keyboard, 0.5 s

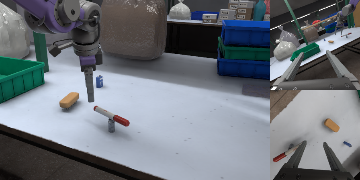R -132 294 742, -3 95 31, -23 -31 92, 60. L -715 171 539, 62 9 78, 74 29 -61, 80. Camera 389, 0 36 93, 100 -1 0

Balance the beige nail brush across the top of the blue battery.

R> a26 f3 w28 i3 q17 l11
